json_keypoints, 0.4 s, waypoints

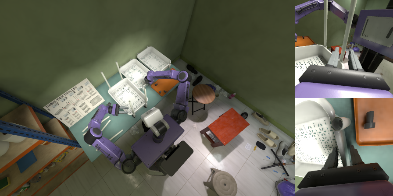R 565 -369 38, 27 0 -96, -96 -2 -27, 38. L 416 7 186, -70 -72 0, -72 70 0, 31. Base. Camera -21 129 1259, 34 -28 -90, -67 -74 -2
{"right": {"points": [532.9, -369.5, 153.7, 593.1, -368.8, 45.9, 536.7, -369.7, 30.3]}, "left": {"points": [499.4, 93.0, 186.3, 397.2, 25.1, 186.0, 434.0, -10.8, 185.8]}, "base": [0.0, 0.0, 0.000]}

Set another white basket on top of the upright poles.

{"right": {"points": [532.9, -369.5, 155.7, 574.7, -369.1, 42.8, 555.0, -369.4, 37.4]}, "left": {"points": [499.5, 92.3, 185.8, 397.3, 24.4, 185.2, 434.1, -11.5, 185.1]}, "base": [0.0, 0.0, -0.001]}
